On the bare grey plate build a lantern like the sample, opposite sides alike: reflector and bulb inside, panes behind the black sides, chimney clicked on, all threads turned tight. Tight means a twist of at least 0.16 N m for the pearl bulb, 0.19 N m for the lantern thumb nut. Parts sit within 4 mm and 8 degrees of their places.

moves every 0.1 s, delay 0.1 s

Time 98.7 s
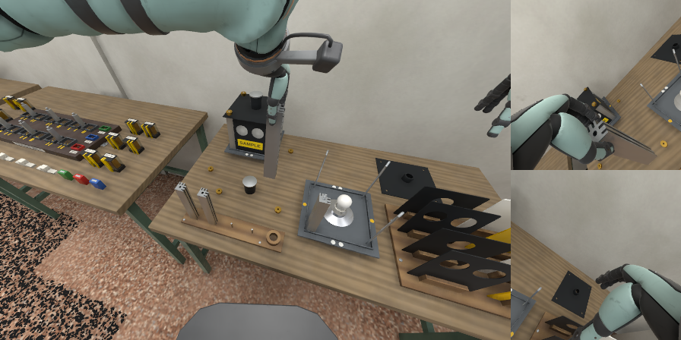C548 R607548325500600500553500585081t513490603i518589604m503590605e628525241 L509546327500600500471500404024t513479605i518443606m504442605e427507299 E502542

hold
hold
hold
hold
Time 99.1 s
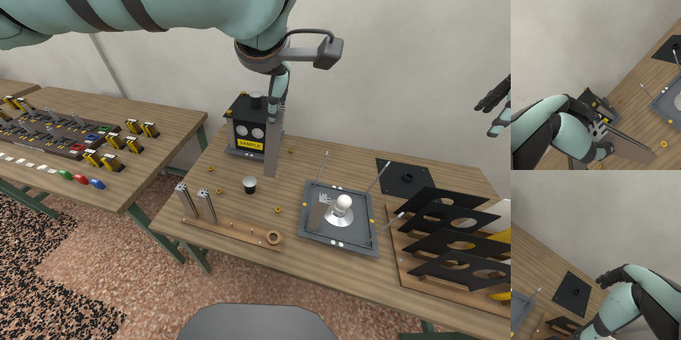C548 R607548325500600500553500585081t513490603i518589604m503590605e628525241 L508546327500600500471500404024t513479605i518443606m504442605e427507298 E502542

L498498498
L498498497
hold
hold
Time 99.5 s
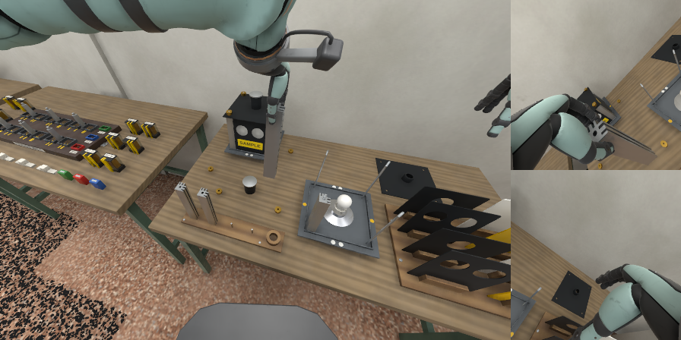C548 R607548325500600500553500585081t513490603i518589604m503590605e628525241 L508546327500600500471500404024t513479605i518443606m504442605e426507298 E502542

hold
B501497496
B502488482
B504477464
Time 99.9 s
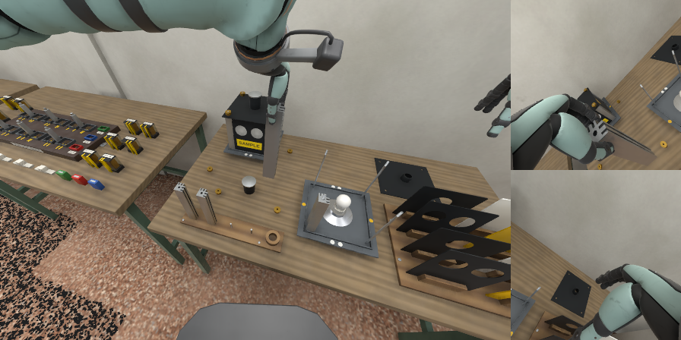C548 R607548325500600500553500585081t513490603i518589604m503590605e629525241 L508546327500600500471500404024t513479605i518443606m504442605e427507298 E502542

B506467450
B506462442
B506461441
R500498497 B506465447
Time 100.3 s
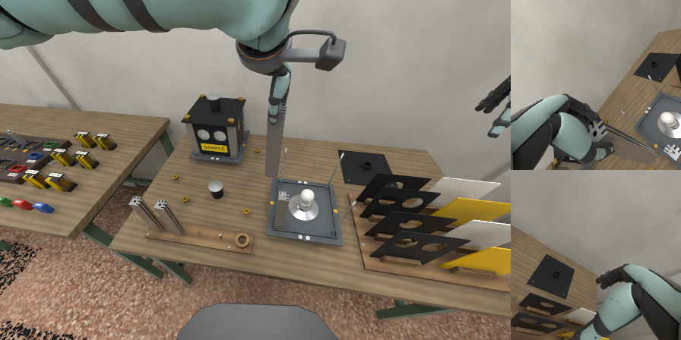C548 R608549325500600499553501585081t513490603i518589604m503590605e626525243 L509546327500600500471500404024t513479605i518443606m504442605e423507296 E502542

B505473460
B503485477
hold
hold
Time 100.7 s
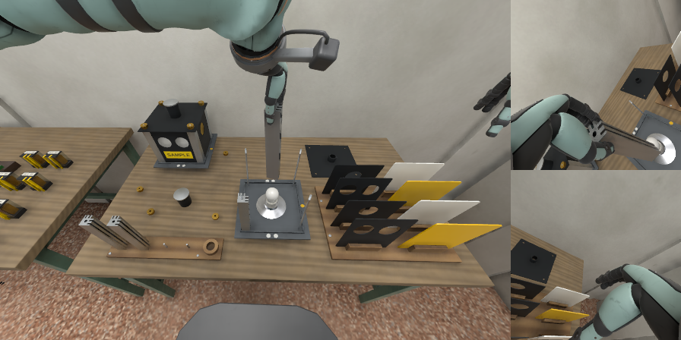C548 R606549325499600500553501585081t513490603i518589604m503590605e625525241 L507546327499600500471500404024t514479605i518443606m504442605e422507298 E502542

hold
hold
hold
hold
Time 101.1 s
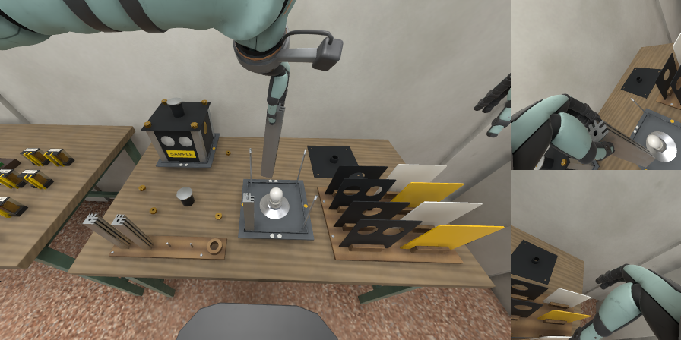C548 R607548325500600500553500585081t513490603i518589604m503590605e629525241 L509546327500600500471500404024t514479605i518443606m504442605e428507298 E502542

hold
hold
hold
hold
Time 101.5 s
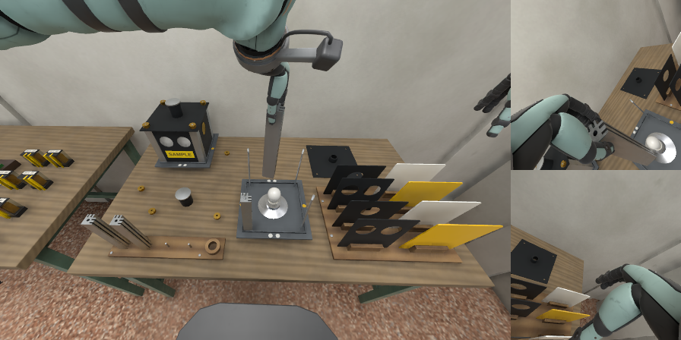C548 R607548325500600500553500585081t513490603i518589604m503590605e628525241 L508546327500600500471500404024t514479605i518443606m504442605e426507298 E502542

L499498501500502500500
L499499503500505500500
L496500508500510500500
L493500514500515500500
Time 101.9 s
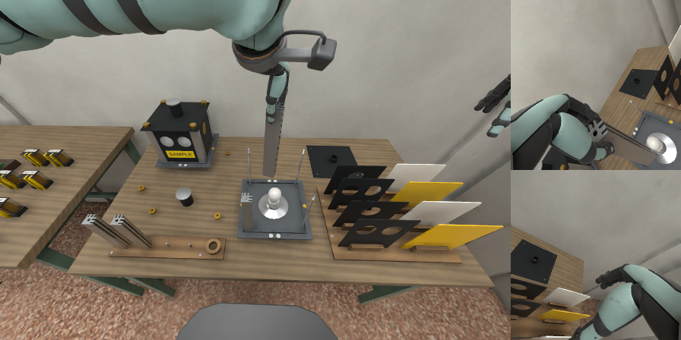C548 R607548325500600500553500585081t513490603i518589604m503590605e628525241 L508546328500600500467500406024t514479605i518443606m504442605e426508299 E502542

L490501521500521499500
L488503526500525499500
L487504528500528500500
L488504529501530500500
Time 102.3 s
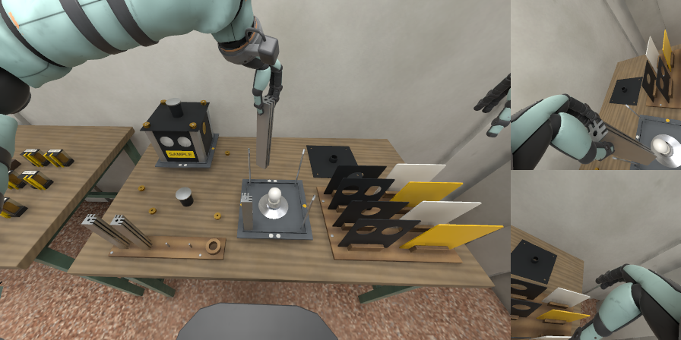C548 R607548325500600500553500585081t513490603i518589604m503590605e628525241 L504548339500600499436500423024t514479605i518443606m504442605e420520303 E502542

L488503529501531500500
L488503529501531500500
L488504528501530500500
L488505527500529500500
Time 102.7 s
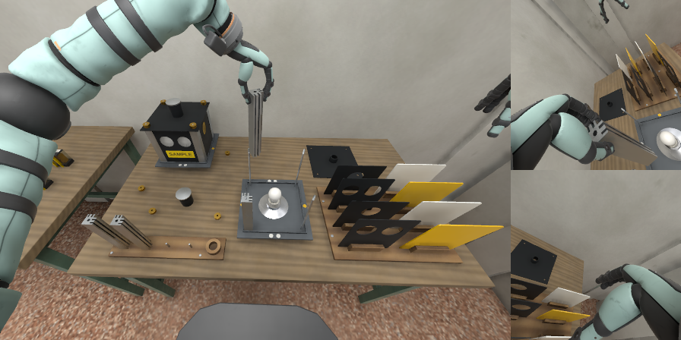C548 R607548325500600500553500585081t513490603i518589604m503590605e628525241 L500550350500600500411500454024t514479605i518443606m504442605e420533307 E502542

L489505524500525500500
L491505520501521500500
L494506513501515500500
L496507507501509500500
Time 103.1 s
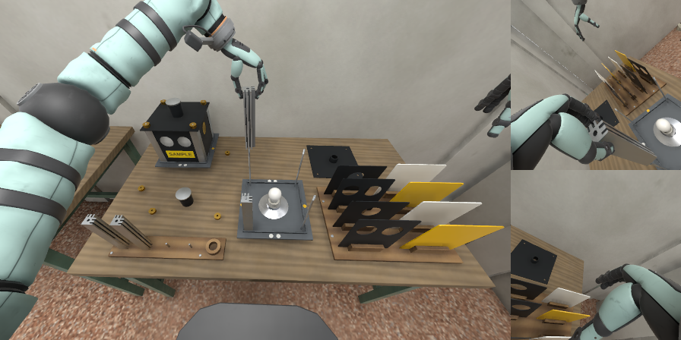C548 R607548325500600500553500585081t513490603i518589604m503590605e628525241 L496554362501600499400501494024t514479605i518443606m504442605e431537310 E502542

L497505503501505501500
L497502500
L498499499501501500500
hold
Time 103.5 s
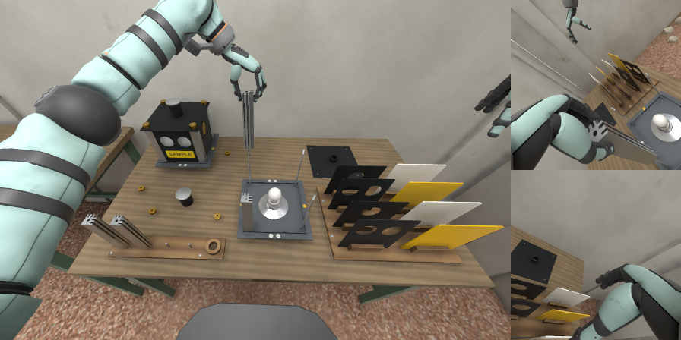C548 R607548325500600500553500585081t513490603i518589604m503590605e628525241 L495556364500600499400500501024t514479605i518443606m504442605e434538311 E502542

L499498498
hold
hold
L498499498
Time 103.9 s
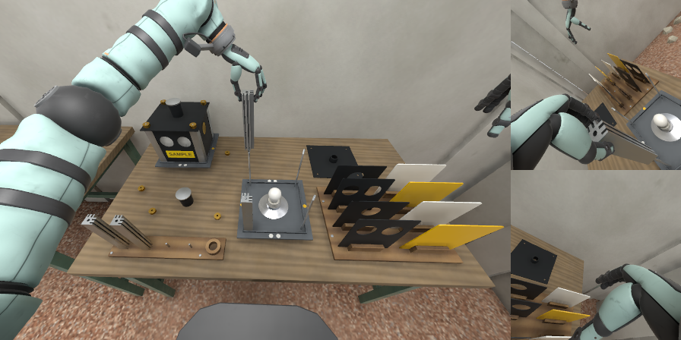C548 R607548325500600500553500585081t513490603i518589604m503590605e628525241 L495556364500600500400500502024t514479605i518443606m504442605e434539311 E502542

L498500498
L499502499
L499503499500501500500
L499503498
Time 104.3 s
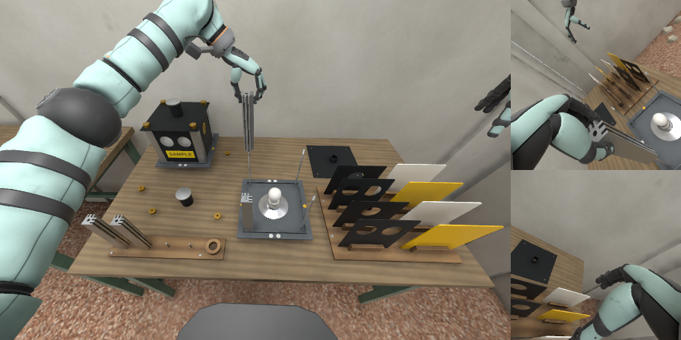C548 R607548325500600500553500585081t513490603i518589604m503590605e628525241 L495558365500600500400500502024t514479605i518443606m504442605e434539311 E502542

L499503498
L499502498
L499500498
hold
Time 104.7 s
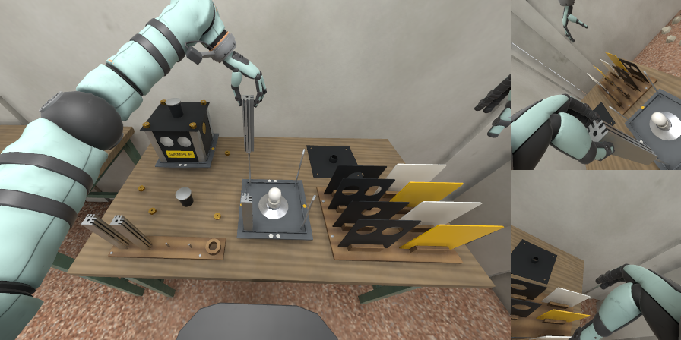C548 R607548325500600500553500585081t513490603i518589604m503590605e628525241 L495560365500600500400500502024t514479605i518443606m504442605e434541311 E502542

hold
L499498498
hold
L499498498
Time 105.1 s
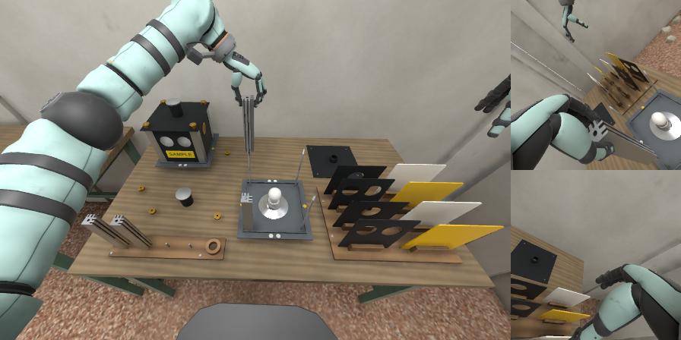C548 R607548325500600500553500585081t513490603i518589604m503590605e628525241 L495560365500600500400500502024t514479605i518443606m504442605e434541311 E502542

hold
hold
L499511498
L498526498
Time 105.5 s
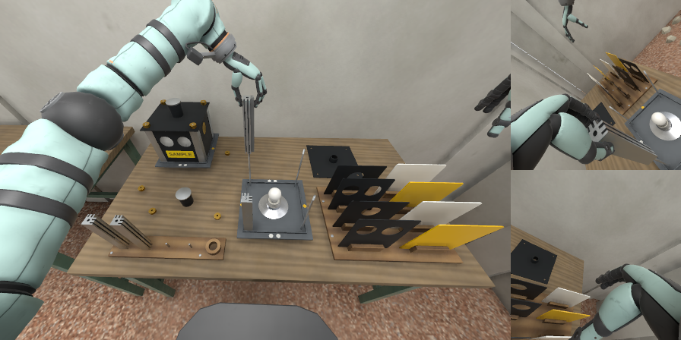C548 R607548325500600500553500585081t513490603i518589604m503590605e628525241 L495561365500600500400500502024t514479605i518443606m504442605e434541311 E502542

L497538499t503480494i498514495m500505499
L498546499
L498550499
L499551498
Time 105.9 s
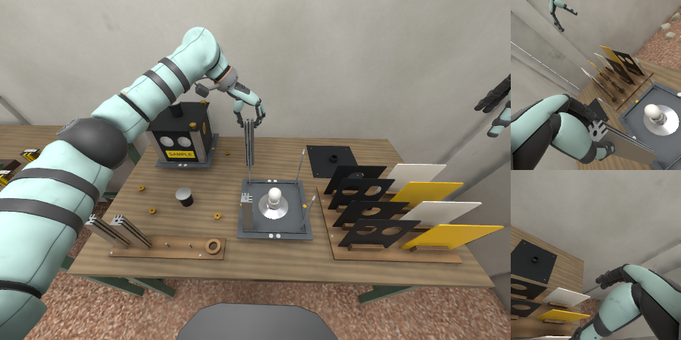C548 R607548325500600500553500585081t513490603i518589604m503590605e628525241 L495580365500600500400500502024t515479605i517443605m504443605e431552311 E502542

L499549498
L499544498
L499533498
L499522498
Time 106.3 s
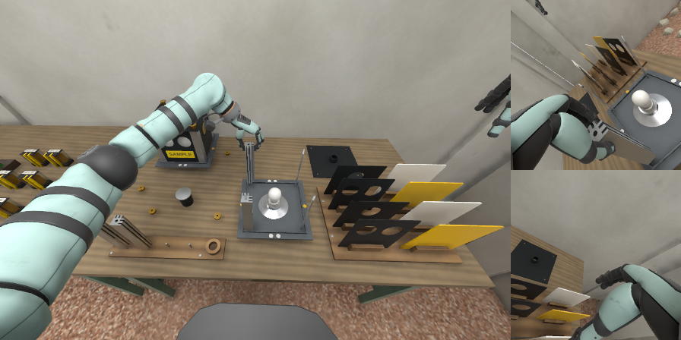C548 R607548325500600500553500585081t513490603i518589604m503590605e628525241 L495601365500600500400500502024t515479605i516443605m504443605e430565309 E502542

L499514498
L499510499t500480494i501514496
L499504499
hold
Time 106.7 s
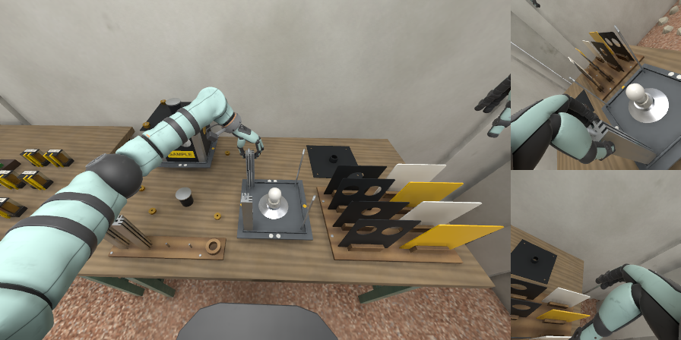C548 R607548325500600500553500585081t513490603i518589604m503590605e628525241 L495608365500600500400500502024t515479605i517443605m504443605e430570309 E502542

hold
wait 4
L499497499
hold
hold
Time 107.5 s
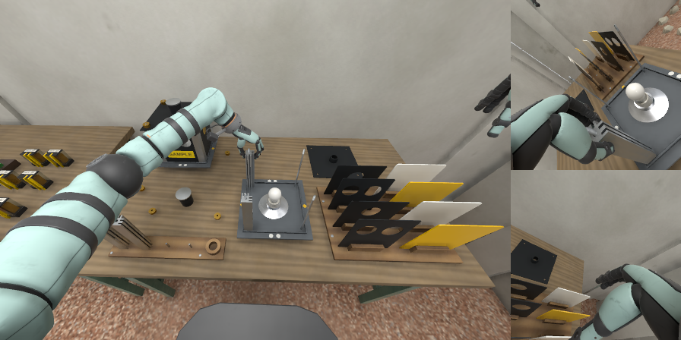C548 R607548325500600500553500585081t513490603i518589604m503590605e628525241 L495608365500600500400500502024t514479605i518443605m504443605e430570309 E502542

L499498498t501485496i499511497m500504499
L499499498t500495499i500504499m500501499
Lt500501500i500499500m500499500
Lt500501500i500499500m500499500
Lt500501500i500498500m500498500
L499498499t500502500i500498500m500497500
L499497499t500504500i500496500m500496500
L499494499
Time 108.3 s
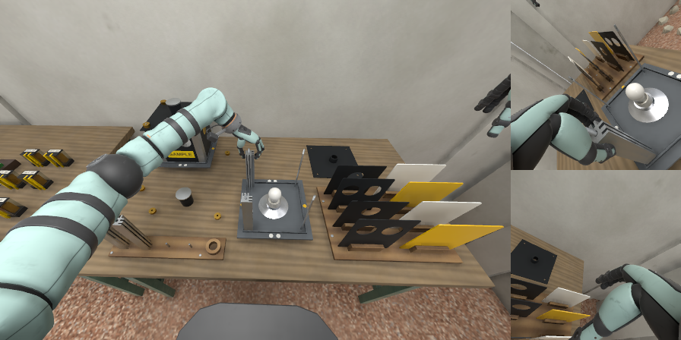C548 R607548325500600500553500585081t513490603i518589604m503590605e628525241 L495608365500600500400500502030t514483605i518440606m504440605e430570309 E502542

L498488499t500502500i500497500
L498482498i500499500
L499471498t499499500
L499464499
